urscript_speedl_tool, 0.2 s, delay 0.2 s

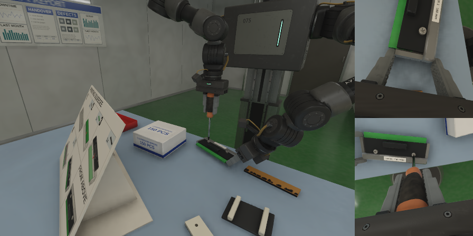R 130 227 672, 0 100 0, -80 0 60, 29. L 214 374 550, -35 79 50, 82 0 57, 58. Base. Camera 392, 0 36 93, 100 0 0

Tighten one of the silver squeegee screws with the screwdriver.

speedl(in_tool([0.002, -0.007, 0.002, -0.01, -0.01, -2.21]), a=5) # right
rq_move(254) # right
speedl(in_tool([0.000, 0.000, 0.000, 0.00, 0.00, 0.00]), a=5) # left
rq_move(144) # left
set_base([0.000, 0.000, 0.00])
